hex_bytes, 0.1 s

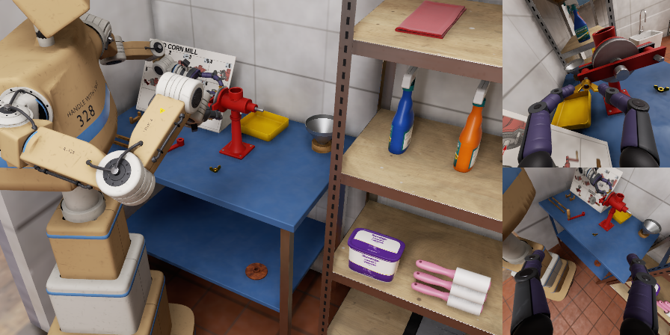R -170 689 1193, -13 63 77, 97 -7 22, 126, tips 0 -74 146, 0 74 147. L -151 902 1805, 87 20 -45, -50 31 -81, 35, tips 0 26 146, 0 -26 146. Base. Camera 1104, -1 57 82, 100 2 0

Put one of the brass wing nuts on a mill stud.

8027FB7FF80080080000080080080080080080080A7FA824800800800D61800800800800800800800800800
